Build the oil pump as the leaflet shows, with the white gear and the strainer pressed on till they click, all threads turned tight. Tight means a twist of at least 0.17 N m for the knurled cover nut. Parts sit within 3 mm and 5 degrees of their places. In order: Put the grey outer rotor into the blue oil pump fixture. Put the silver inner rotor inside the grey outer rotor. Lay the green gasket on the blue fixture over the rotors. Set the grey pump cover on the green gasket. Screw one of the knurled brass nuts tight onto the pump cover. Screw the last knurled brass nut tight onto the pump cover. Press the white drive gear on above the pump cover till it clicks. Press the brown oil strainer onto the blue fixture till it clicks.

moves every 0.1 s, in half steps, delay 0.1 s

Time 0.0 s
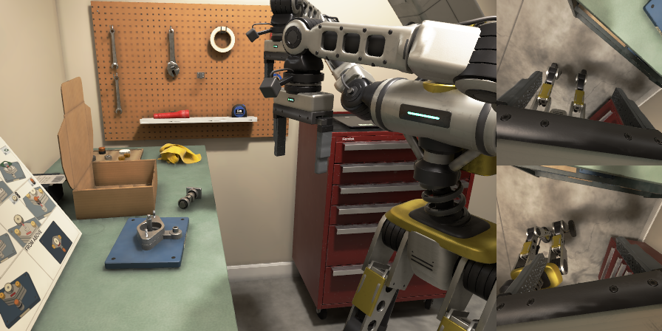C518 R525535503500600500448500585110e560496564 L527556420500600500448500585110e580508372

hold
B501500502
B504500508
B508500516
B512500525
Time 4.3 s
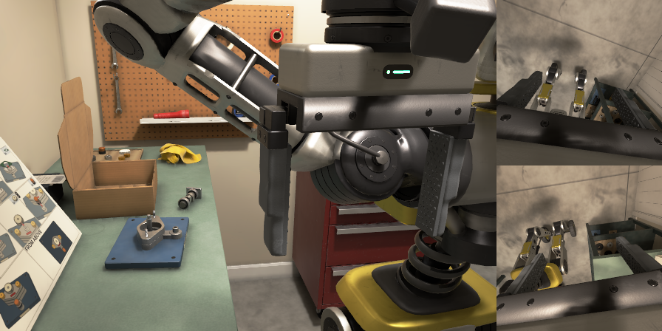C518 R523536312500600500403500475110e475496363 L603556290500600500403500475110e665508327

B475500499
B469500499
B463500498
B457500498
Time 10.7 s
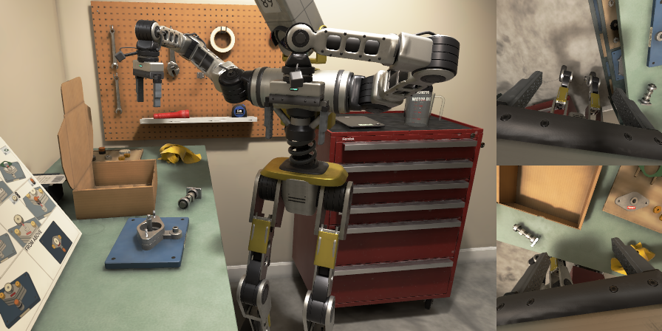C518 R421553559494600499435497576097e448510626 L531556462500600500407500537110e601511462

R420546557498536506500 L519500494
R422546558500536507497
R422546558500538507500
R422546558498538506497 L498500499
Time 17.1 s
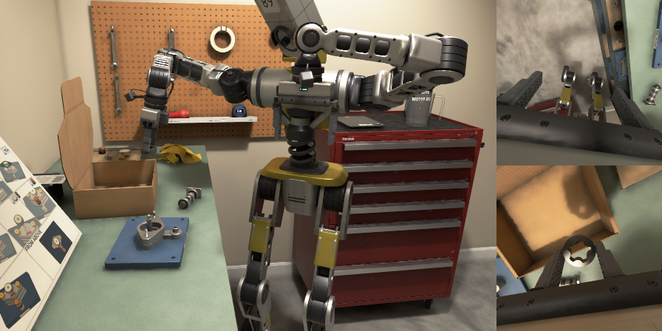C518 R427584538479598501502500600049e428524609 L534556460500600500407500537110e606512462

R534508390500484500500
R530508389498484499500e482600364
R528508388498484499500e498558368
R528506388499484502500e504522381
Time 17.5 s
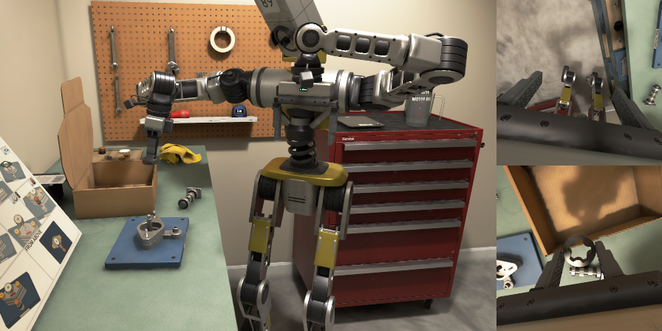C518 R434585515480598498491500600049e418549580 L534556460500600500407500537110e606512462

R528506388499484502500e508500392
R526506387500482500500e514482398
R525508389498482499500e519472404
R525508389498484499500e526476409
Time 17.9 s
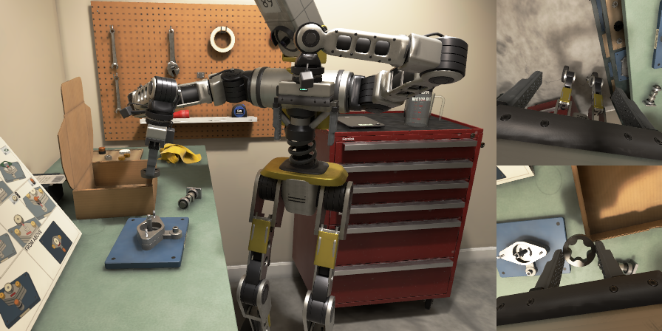C518 R439587491480598497479499598049e420551556 L534556460500600500407500537110e606512462

R525506389498484499500e535486410
R524506393498484499500
R522512401497486501500
R514526430497490501500
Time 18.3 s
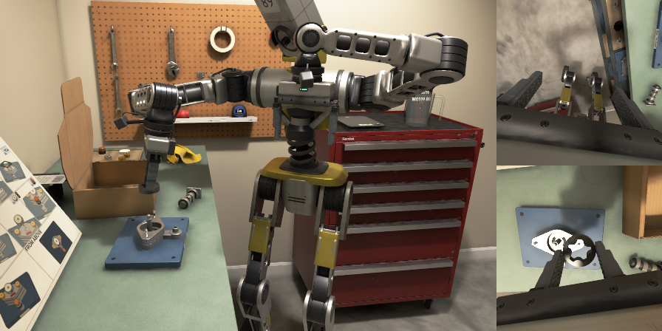C518 R444588468480598494468499595049e427547536 L534556460500600500407500537110e606512462

R509538462498494499500
R503536485
R501526496
R500512500
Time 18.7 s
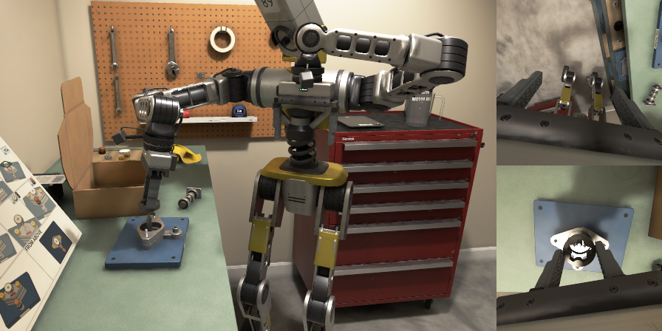C518 R446594457481598493463500593049e432549529 L534556460500600500407500537110e606512462

hold
hold
hold
hold
R500512500
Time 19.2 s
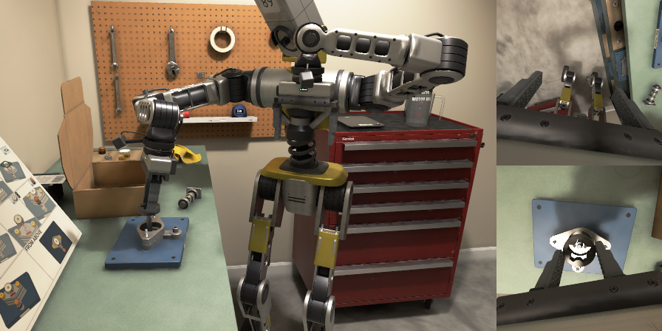C518 R446596457481598492463500593049e432550529 L534556460500600500407500537110e606512462

R498524499
R500534500
R501536498
R501530498
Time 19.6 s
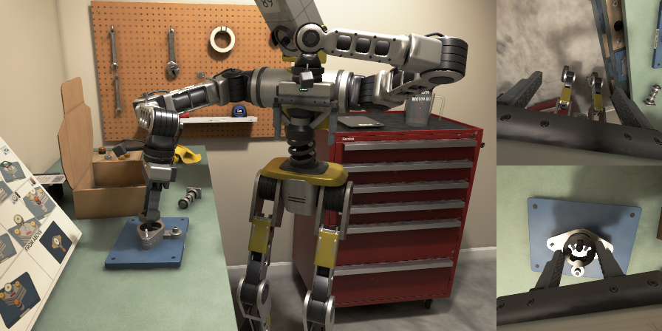C518 R446601457481598492463500593049e432552529 L534556460500600500407500537110e606512462

R500520500
R499510502
R499502502
hold
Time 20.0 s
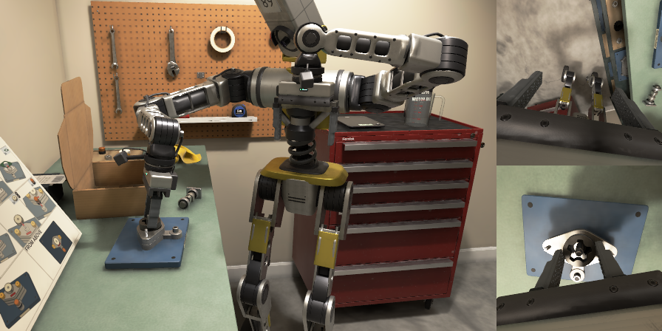C518 R446605457481598492463500593049e432554529 L534556460500600500407500537110e606512462

hold
hold
hold
R501500498
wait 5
R500502500
R500506500
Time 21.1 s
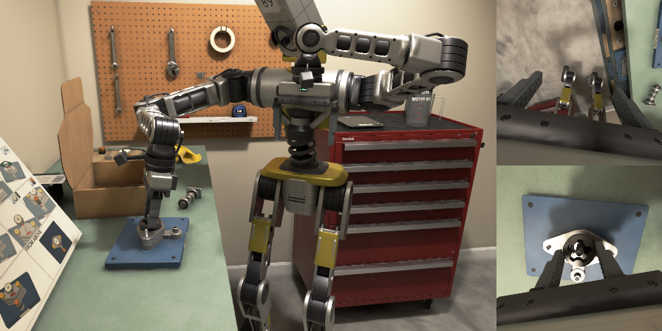C518 R446605457481598492463500593049e432554529 L534556460500600500407500537110e606512462

R500510500
R500510500
R500510500
hold
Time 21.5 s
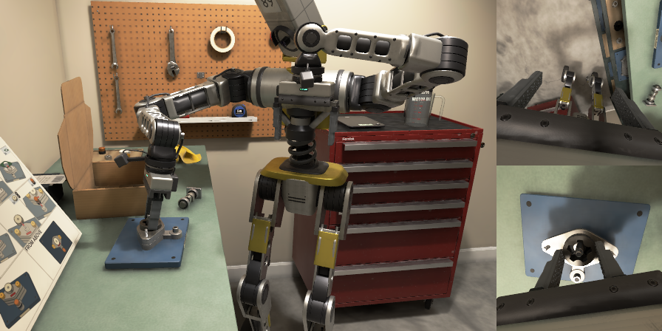C518 R446606457481598492463500593049e433554529 L534556461500600500407500537110e606512462

hold
R498494499
R498486499
R498480499
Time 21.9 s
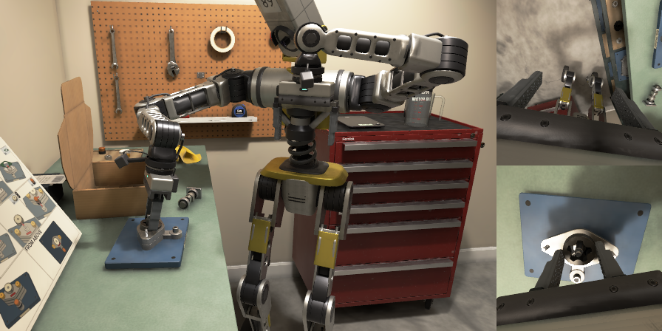C518 R446607457481598492463500593049e433554529 L534556460500600500407500537110e606512462

R500482500
hold
R500496500
hold
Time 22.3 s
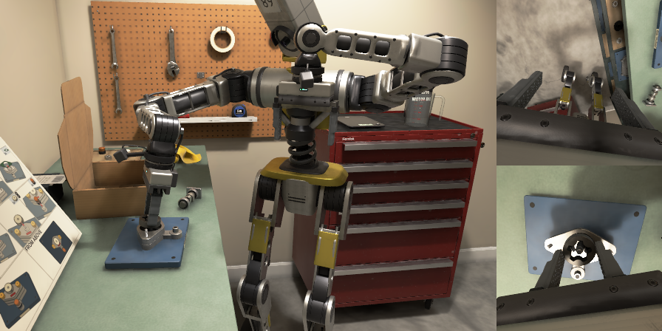C518 R446603457481598492463500593049e432553529 L534556460500600500407500537110e606512462

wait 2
R499504497
R501508496
R502512497
R501512498
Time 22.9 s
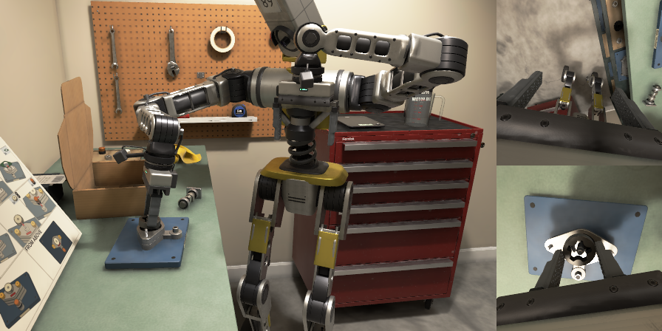C518 R446604456481598492463500593049e433553529 L534556460500600500407500537110e606512462

R500508500
hold
hold
hold
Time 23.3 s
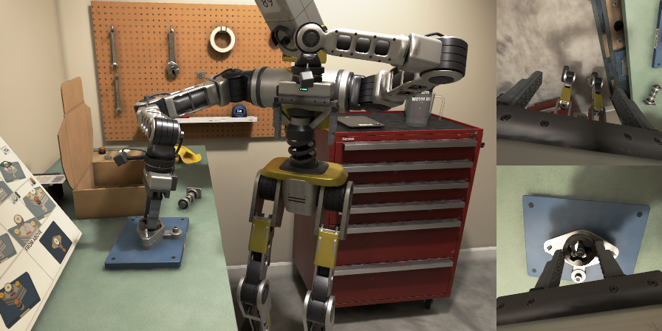C518 R446605456481598492464500593049e433554529 L534556460500600500407500537110e606512462

R502500501500498500500
R501496503
R501496503
hold
hold
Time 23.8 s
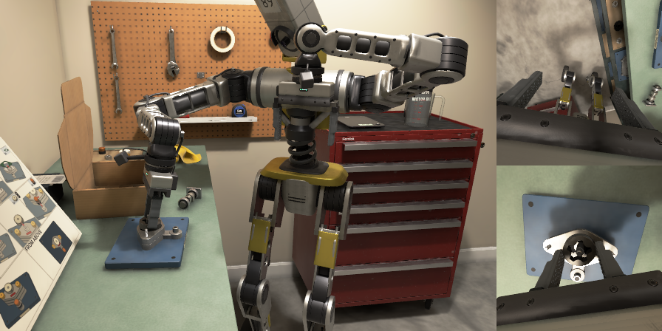C518 R446605457481598492463500593049e432554529 L534556460500600500407500537110e606512462

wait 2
R500498500502500497500
R500498500504500491500
R500498500505500489500
R500500500505500489500
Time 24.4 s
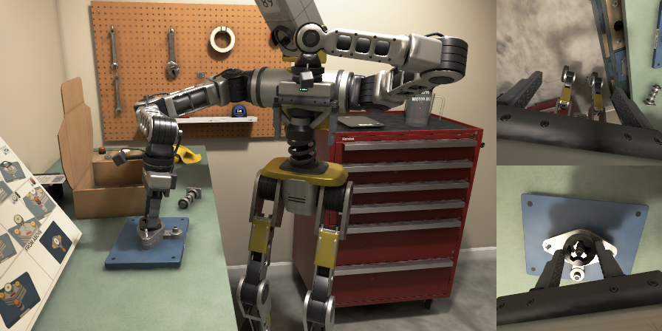C518 R446605457484598493463500593049e432554529 L534556460500600500407500537110e606512462

R500500500505500489500
R500500500504500491500
hold
hold
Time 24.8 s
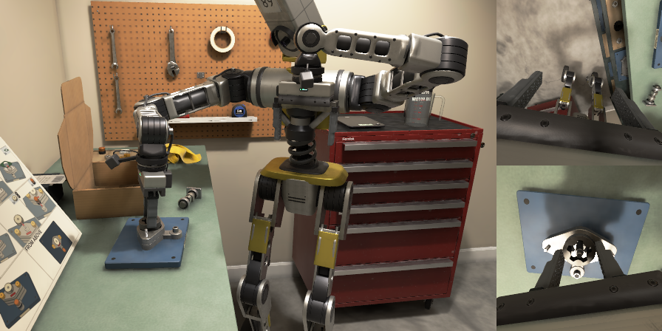C518 R446605457492600497463500593049e433554528 L534556460500600500407500537110e606512462

hold
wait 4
R502500501
hold
hold
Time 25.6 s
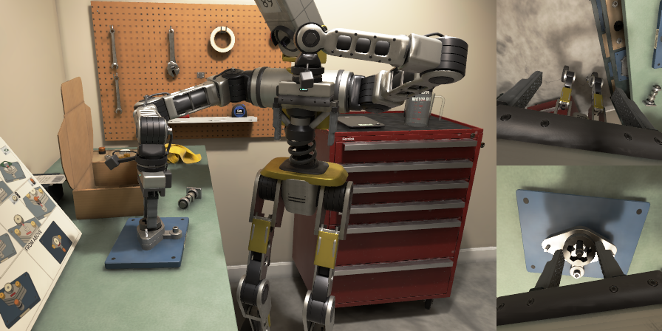C518 R446605457492600497463500593049e433554528 L534556460500600500407500537110e606512462

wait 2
R500504500
R500508500
R500512500
R500512500
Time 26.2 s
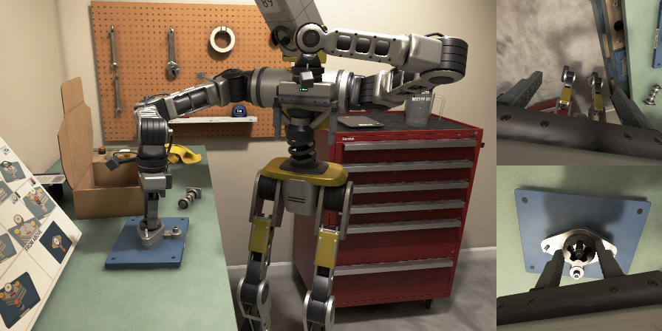C518 R446606457492600497463500593049e433554529 L534556460500600500407500537110e606512462

hold
hold
hold
R500500500500500500510
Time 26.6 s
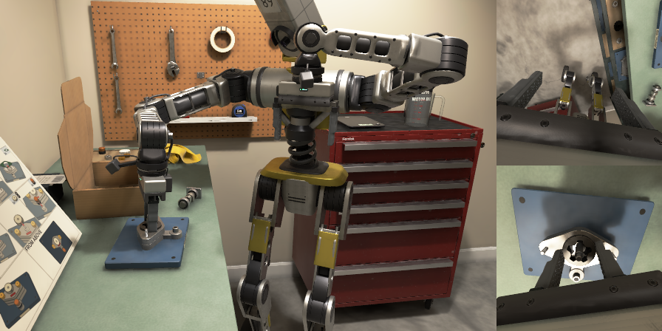C518 R446608457492600497463500593049e433555529 L534556460500600500407500537110e606512462

R500500500500500500509
hold
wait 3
R500476500
R498450503
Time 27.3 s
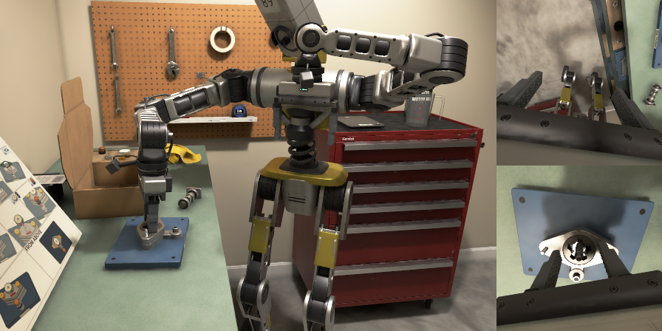C518 R446608457492600497463500593058e433555529 L534556460500600500407500537110e606512462

R492432519498506499500
R482432541499510497497
R470452569501516498500
R461478592501520498500
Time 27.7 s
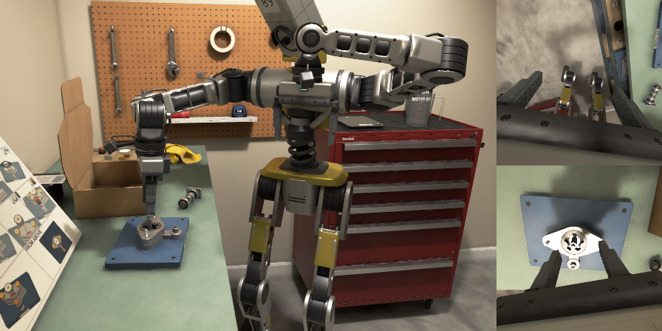C518 R444595461493600497466501594055e429550532 L534556460500600500407500537110e606512462

R457492602501522498500
R455494602499522497500
R457494602501524496500
R456496603502524497497
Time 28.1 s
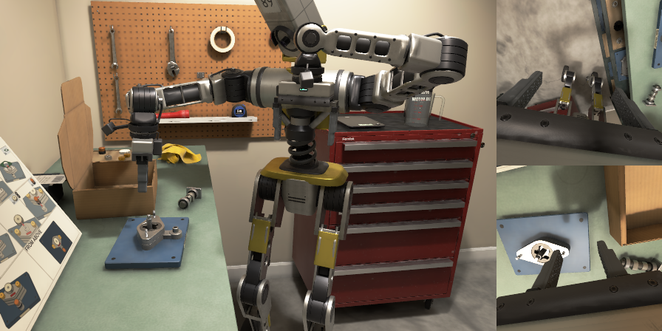C518 R436592482493600497481501598055e420549552 L534556460500600500407500537110e606512462

R457496602501522498500
R457494602501522498500
R457494602502524497500
R456494600501524496500
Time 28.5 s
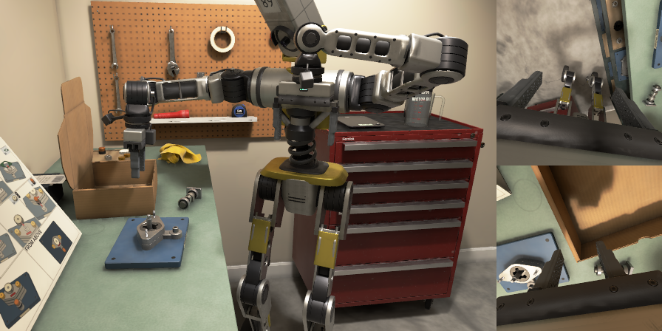C518 R427590503494600499498501600052e417545575 L534556460500600500407500537110e606512462

R457494602499522497500
R457492602501522498497
R457492602501522498500
R456494600501524498500
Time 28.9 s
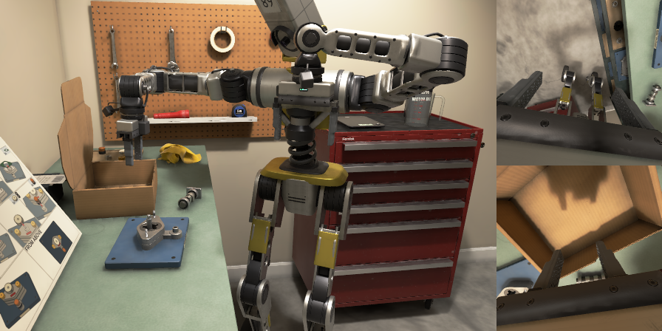C518 R418589525496600499515501599049e421537598 L534556460500600500407500537110e606512462

R457494602501524498500
R456494600499524497500e552472577
R455494602499524497500
R453494601501526498496
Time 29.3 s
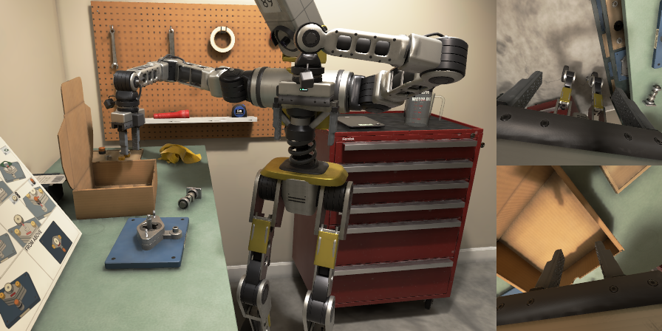C518 R409588547498600500532501595049e432528616 L534556460500600500407500537110e606512462

R452494598501526498500
R452494598499526497500
R448496598501524498500
R445496595501520498500e524500521
